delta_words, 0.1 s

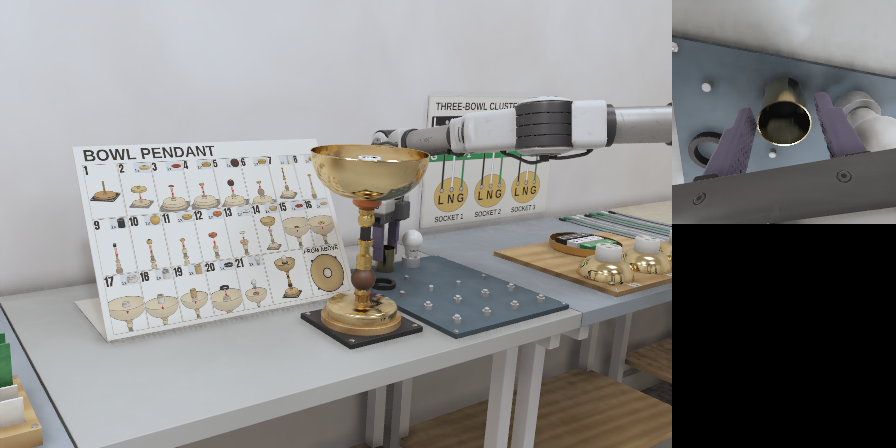R 120 385 1363, 1 100 0, 53 -1 85, 53. Base. Camera 425, 1 23 97, 100 -4 0

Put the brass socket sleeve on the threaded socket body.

R right 0 close 40 B500500500
